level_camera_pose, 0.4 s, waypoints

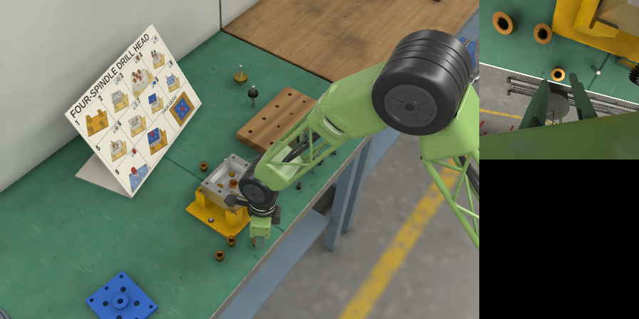R 55 1169 750, 0 100 0, 10 0 99, 36. Base. Camera 1202, 0 75 66, 100 0 0
R514792437500600500510500599036 B500500500

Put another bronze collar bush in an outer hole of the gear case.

R514797438500600500510500599036
